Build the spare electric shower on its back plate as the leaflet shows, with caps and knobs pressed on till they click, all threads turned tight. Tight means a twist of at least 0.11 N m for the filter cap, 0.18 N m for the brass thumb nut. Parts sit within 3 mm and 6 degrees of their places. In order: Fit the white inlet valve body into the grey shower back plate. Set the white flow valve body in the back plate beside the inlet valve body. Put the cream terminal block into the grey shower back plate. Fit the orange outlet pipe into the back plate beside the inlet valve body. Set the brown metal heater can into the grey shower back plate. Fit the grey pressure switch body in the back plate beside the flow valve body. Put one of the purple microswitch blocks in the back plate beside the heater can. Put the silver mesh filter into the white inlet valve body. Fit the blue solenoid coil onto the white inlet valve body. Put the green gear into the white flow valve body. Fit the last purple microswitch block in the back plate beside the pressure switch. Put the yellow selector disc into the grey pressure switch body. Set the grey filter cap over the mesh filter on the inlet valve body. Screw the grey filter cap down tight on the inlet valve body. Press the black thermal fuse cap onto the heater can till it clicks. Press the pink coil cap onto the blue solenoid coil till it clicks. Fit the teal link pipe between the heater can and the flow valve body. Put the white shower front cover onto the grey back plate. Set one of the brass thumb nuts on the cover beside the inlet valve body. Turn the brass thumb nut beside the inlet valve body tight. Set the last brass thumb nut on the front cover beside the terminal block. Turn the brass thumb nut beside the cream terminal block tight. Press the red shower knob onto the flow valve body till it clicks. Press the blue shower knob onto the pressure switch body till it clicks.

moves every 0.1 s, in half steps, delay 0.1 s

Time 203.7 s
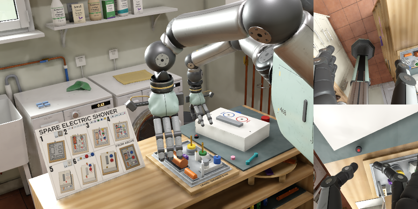C523 R535698663501600494541494409033t500474645i523602629m500524646r477603629e582588618 L498618465499600500484500599126t500576645i523426647m500426647r477426647e549530408

R503528514503498501500
R503512503
hold
hold
hold
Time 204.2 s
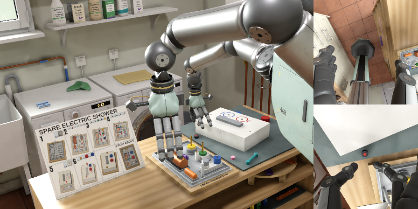C523 R535703667501600495542495409033t500474645i523602629m500524646r477603629e576594617 L498618465500600500484500599126t500576645i523426647m500426647r477426647e549530408

hold
hold
R500498496
hold
hold
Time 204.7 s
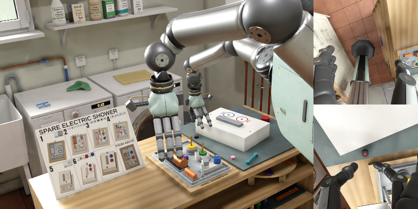C523 R535703667501600495542495409033t500474645i523602629m500524646r477603629e576594617 L498618465500600500484500599126t500576645i523426647m500426647r477426647e549530408

hold
R503520497
R501542497
R501554497
R502556499
R503548497
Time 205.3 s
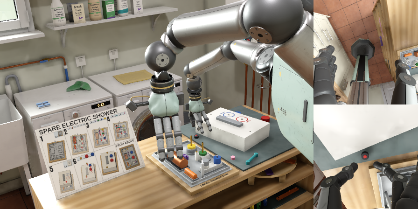C523 R534711666501600495542495409033t500474645i523602629m500524646r477603629e573598616 L498618465500600500484500599126t500576645i523426647m500426647r477426647e549530408

R503538497502500499500
R504526499
R503520497t500502500m500499500
Rt500505500m500495500
Rt500509500m500492500
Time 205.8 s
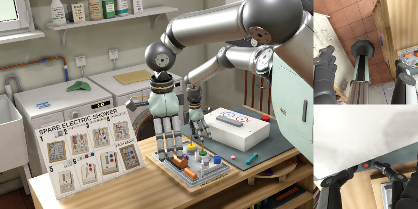C523 R534722666502600496542495409033t500474645i523602629m500524646r477603629e568606615 L498618465500600500484500599126t500576645i523426647m500426647r477426647e549530408

R504496499t500502500m500499500
Rt500506498i500499501m500491497r500498502
Rt500513495i500498502m500480492r500494505
Rt500521492i500495504m500470486
Rt500521492i500494505r500494505
